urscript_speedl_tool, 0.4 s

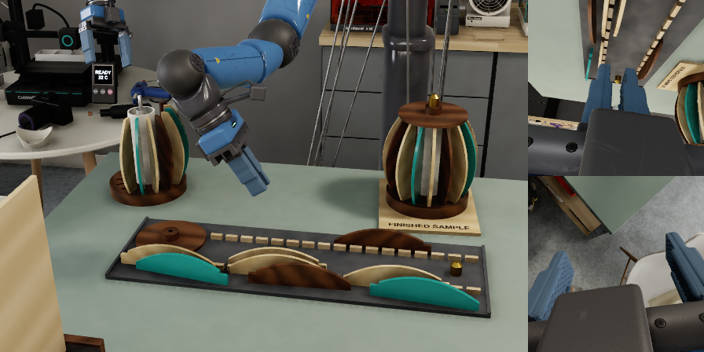R -378 520 1728, 14 85 -51, -66 -31 -69, 94. L -23 560 1131, 53 84 -12, 21 0 98, 13. Base. Camera 1593, -1 43 90, 100 2 0

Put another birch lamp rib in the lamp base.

speedl(in_tool([0.000, 0.000, 0.000, 0.00, 0.00, 0.00]), a=5) # right
rq_move(0) # right
speedl(in_tool([0.049, 0.001, 0.078, 0.00, 0.00, 0.00]), a=5) # left
rq_move(220) # left
set_base([0.000, 0.000, 0.000])
